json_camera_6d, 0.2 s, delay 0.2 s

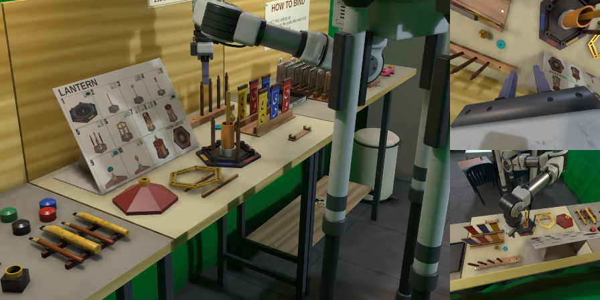R -61 -225 1810, 0 93 37, 4 37 -93, 34. Base. Camera 677, 0 -93 -38
{"arm": {"position": [-0.061, -0.225, 1.810], "rotation": [0.999, -0.018, 0.039, 0.043, 0.374, -0.926], "gripper": 0.034}, "base": [0.000, 0.000, 0.000]}

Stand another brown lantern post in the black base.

{"arm": {"position": [-0.075, -0.253, 1.904], "rotation": [0.999, -0.015, 0.041, 0.044, 0.379, -0.924], "gripper": 0.034}, "base": [0.000, 0.000, 0.000]}
